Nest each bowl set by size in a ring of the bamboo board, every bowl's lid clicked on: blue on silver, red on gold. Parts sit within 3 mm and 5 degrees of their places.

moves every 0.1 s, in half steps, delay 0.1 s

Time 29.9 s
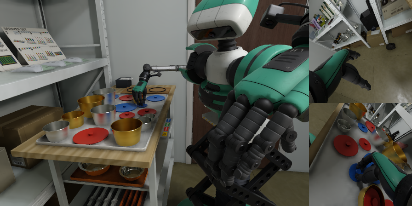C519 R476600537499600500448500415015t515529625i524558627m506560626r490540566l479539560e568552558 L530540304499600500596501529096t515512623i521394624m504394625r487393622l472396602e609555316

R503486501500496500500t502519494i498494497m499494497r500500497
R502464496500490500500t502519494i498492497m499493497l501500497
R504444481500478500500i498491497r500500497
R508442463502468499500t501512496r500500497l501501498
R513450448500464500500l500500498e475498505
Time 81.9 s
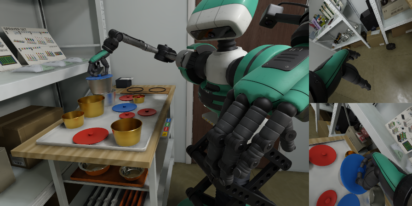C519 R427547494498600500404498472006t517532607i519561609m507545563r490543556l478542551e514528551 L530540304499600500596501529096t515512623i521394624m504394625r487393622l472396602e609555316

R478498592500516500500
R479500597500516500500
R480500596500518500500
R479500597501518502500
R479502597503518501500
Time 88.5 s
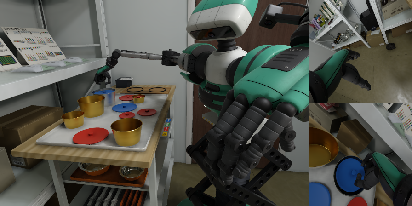C519 R413573555498600501401498511015t517526606i517568608m507543574r490540566l479540559e522536556 L530540305499600500596501529096t515512623i521394624m504394625r487393622l472396602e609555316

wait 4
R498500501
hold
hold
hold
R521500488
R541502475
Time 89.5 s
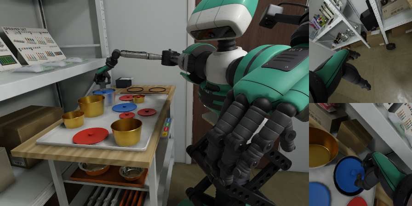C519 R414573554498600501401498511015t517526606i517568608m507543574r490540566l479540559e523536556 L530540305499600500596501529096t515512623i521394624m504394625r487393622l472396602e609555316

R565504461
R579508449e572512524
R587516443e575518521
R587526443500500500500
R584538445
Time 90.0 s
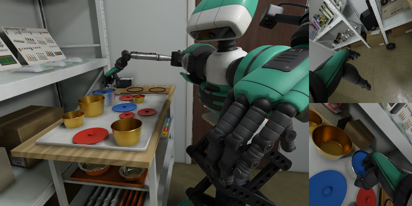C519 R433576542497600501401497511015t517526606i517568608m507543574r490540566l479540559e541539561 L530540304499600500596501529096t515512623i521394624m504394625r487393622l472396602e609555316

R579552449
R566568458497500499500
R550580466e540506502
R530574480e519508499
R513556491500500500500
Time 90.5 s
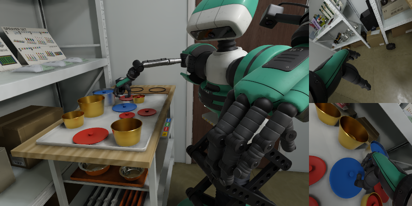C519 R448593532496600501401496511015t517526606i517568608m507543574r490540566l479540559e553540562 L530540304499600499596501529096t515512623i521394624m504394625r487393622l472396602e609554316

R504534499
hold
R500500500
hold
hold
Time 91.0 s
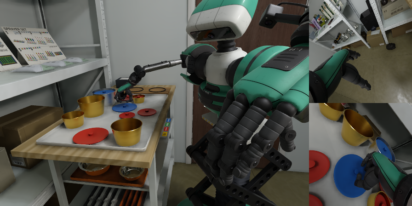C519 R449597532497600501401496511015t517526606i517568608m507543574r490540566l479540559e553540562 L530540305499600500596501529096t515512623i521394624m504394625r487393622l472396602e609555316

hold
R500516500
R500532500t500503500i500497500
R500538500t500505500i501495500
R500530500i501495500
R500518500i501495500
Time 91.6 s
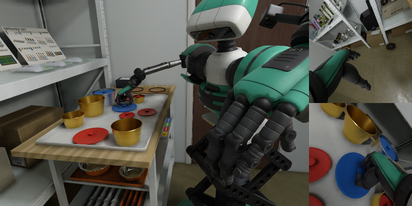C519 R448603532497600501401497511010t517529606i518564608m507543574r490540566l479540559e551540562 L530540305499600500596501529096t515512623i521394624m504394625r487393622l472396602e609555316

Rt500497500i501495500
Rt500499499i500498499m500500499
Rt500504498i500497498m500500497r500500497l500500498
Rt501508497i501496497
R500496500m500500497r500500497l501500497
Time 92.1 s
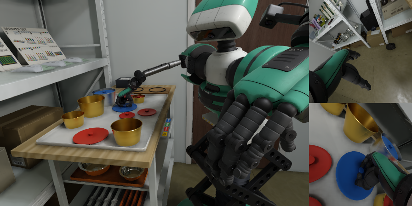C519 R448605532497600501401497511007t517530606i518561607m507543572r490540564l479540558e551540562 L530540304499600500596501529096t515512623i521394624m504394625r487393622l472396602e609555316

R500476500t501507498i501493498m500500497r500500497
R500450500m500500497l501501498
R500428500t500506498i501492497m500500497r500500497l500500498e516506502
R500414500m500500497l500500498
R500400500m500500497r500501497l500500498
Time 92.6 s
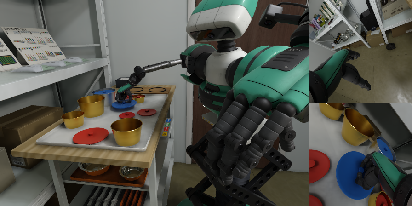C519 R449594532496600501401496511006t518531606i518562608m507544568r490540560l479540555e553540562 L530540304499600500596501529096t515512623i521394624m504394625r487393622l472396602e609554316

R500398500
R494394502i501492496m500500497r500501498l500501498
R489398505e473502499
R476422514m500501498r500501498
R462452526
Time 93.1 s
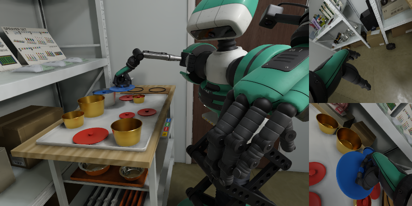C519 R448568532496600501401496511006t518532606i518562608m507544563r490541557l478541552e549540562 L530540304499600500596501529096t515512623i521394624m504394625r487393622l472396602e609555316

R440478541
R424494549m500501500r499501499l500501499
R415504556
R411508558
R410512559
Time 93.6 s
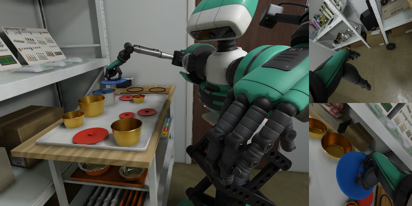C519 R430565544497600500401497511007t518532606i518562608m507545563r490543556l478542551e534537560 L530540305499600499596501529096t515512623i521394624m504394625r487393622l472396602e609555316

R415518556
R436524544
R459526528
R481518515
hold
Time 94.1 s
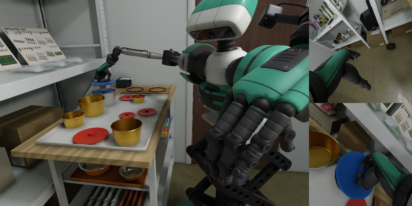C519 R414570555497600500401497511007t518532606i518562608m507545563r489543556l478542551e522536556 L530540305499600500596501529096t515512623i521394624m504394625r487393622l472396602e609555316

R499500503501500502500
hold
R500500500
hold
hold
R502514499t500508496i502490495r500500501
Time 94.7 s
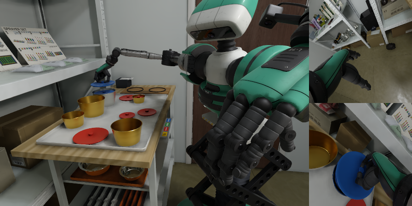C519 R413570555496600501401496511007t518532606i518562608m507545563r489543556l478542551e523536556 L530540305499600500596501529096t515512623i521394624m504394625r487393622l472396602e609555316

R502530499t501515492i503484490m500499501l501499501
R500546500t502520489i505480487
R500550500i502479486
R500542500t503521489i502478486m500501499r500501499
R500530500l500501499
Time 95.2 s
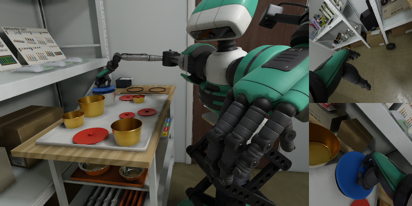C519 R413580555497600501401496511006t517532606i519561608m507545563r490543557l478541552e523537556 L530540305499600500596501529096t515512623i521394624m504394625r487393622l472396602e609555316

R500524500t503521488
R500526500
R501530502
R501540502
R501540502
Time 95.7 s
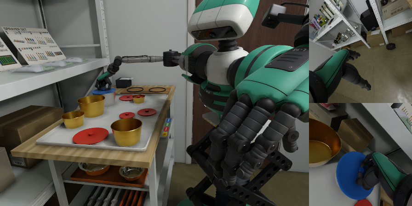C519 R413583555494600501401494511007t517532606i518562607m507545563r490543556l478542551e524537556 L531540304499600500596501529096t515512623i521394624m504394625r487393622l472396602e609555316

hold
hold
R501498502
R502462503501502497500
R507438517501508502500
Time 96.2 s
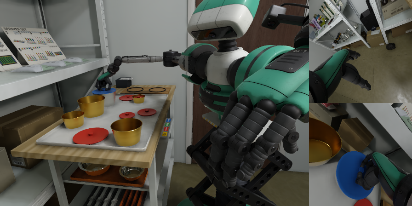C519 R414582555496600501401496512006t517532607i518561609m507545563r490543556l478542551e524537556 L530540305500600500596501529096t515512623i521394624m504394625r487393622l472396602e609555316

R519424531501516504500
R537434550501520504500
R543442567499522503500
R547460579501524502500
R546470585501524502500e535506512
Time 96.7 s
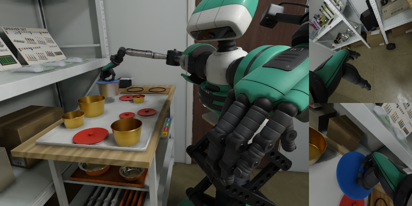C519 R422568569493600502404493529006t517532607i518561609m507545563r490543556l478542551e532536559 L530540305499600500596501529096t515512623i521394624m504394625r487393622l472396602e609555316

R547478584501524502500e535510512
R549480583501524502500e534510508
R551482582502524503500
R550488584502524503500
R549488585502524503500
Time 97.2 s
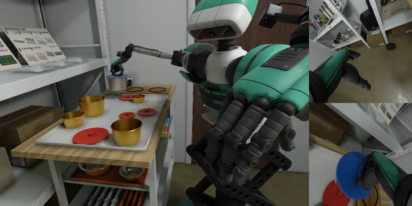C519 R434565591492600504413491548006t517532607i518561609m507545563r490543556l478542551e540538561 L530540305499600499596501529096t515512623i521394624m504394625r487393622l472396602e610554316

R549492585501524502500
R550492584501524502500
R550492584502524503500
R550492584504524502500
R549494583503524501500
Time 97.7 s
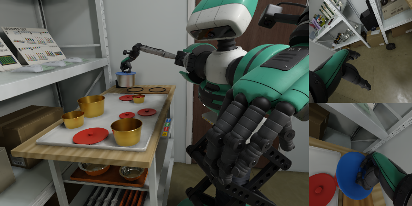C519 R447564614491599507425488565006t517532607i518561609m507545563r490543556l478542551e545538561 L530540305499600499596501529096t515512623i521394624m504394625r487393622l472396602e610554316

R547494579503524501500
R542494573504522502500e502504499
R534494557504518502500e499506498
R525494536502512503500
R511494517
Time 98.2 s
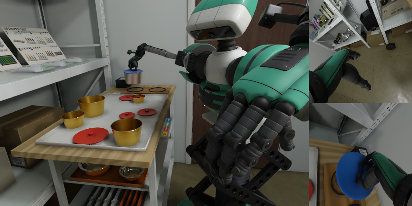C519 R456565631491599510437486577006t517532607i518561609m507545563r490543556l478542551e545539561 L530540305499600499596501529096t515512623i521394624m504394625r487393622l472396602e609555316

R505492504
R502492499502500499500
hold
hold
R501494497
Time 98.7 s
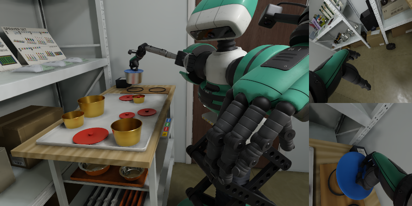C519 R457564632491599511438486577006t517532607i518561609m507545563r490543556l478542551e545539561 L530540305499600499596501529096t515512623i521394624m504394625r487393622l472396602e609555316

hold
hold
hold
hold
R502492496
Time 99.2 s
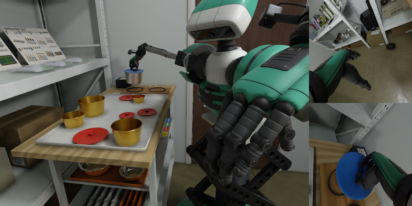C519 R457564632491599511438486577006t517532607i518561609m507545563r490543556l478542551e545539561 L530540305499600499596501529096t515512623i521394624m504394625r487393622l472396602e609555316

hold
hold
R502492499
hold
hold
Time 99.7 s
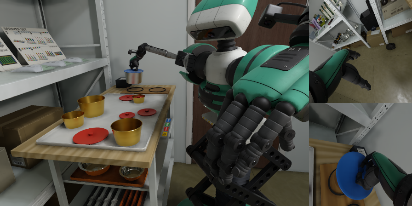C519 R457564631491599511438486577006t517532607i518561609m507545563r490543556l478542551e545539561 L530540305499600499596501529096t515512623i521394624m504394625r487393622l472396602e609555316

hold
R504516495
R505538494
R507552495
R503550498
